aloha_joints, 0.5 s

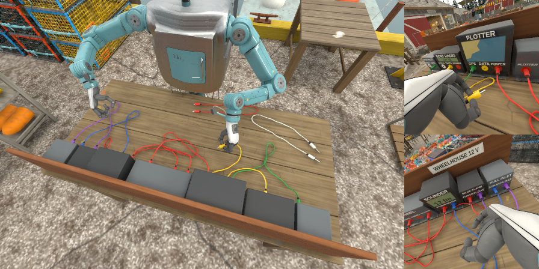R joints 19 69 -16 114 82 -60 81, 454 -285 983, -1 82 -57, 74 -38 -56, 15, tips 17 26 106, 17 68 107, 7 44 74. L joints 15 46 -23 127 15 -82 91, 470 274 907, 26 -34 -91, -74 -67 4, 1, tips 18 -35 105, 19 -57 107, 7 -45 62. Torso joints 328. Base. Camera 864 304 1672, -49 -16 -86, -27 96 -3
[0.270, 0.799, -0.408, 2.208, 0.267, -1.430, 1.591, 0.01, 0.018, -0.035, 0.105, 0.019, -0.057, 0.107, 0.007, -0.045, 0.062, 0.324, 1.212, -0.272, 1.993, 1.437, -1.043, 1.414, 0.15, 0.017, 0.026, 0.106, 0.017, 0.068, 0.107, 0.007, 0.044, 0.074, 0.328, 0.000, 0.000, 0.000]

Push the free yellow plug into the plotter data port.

[0.501, 0.450, -0.516, 1.887, -0.118, -1.830, 1.937, 0.00, 0.022, -0.058, 0.091, 0.024, -0.035, 0.091, 0.007, -0.045, 0.062, 0.324, 1.213, -0.271, 1.993, 1.439, -1.042, 1.413, 0.15, 0.017, 0.026, 0.106, 0.017, 0.069, 0.108, 0.007, 0.044, 0.074, 0.328, 0.000, 0.000, 0.000]
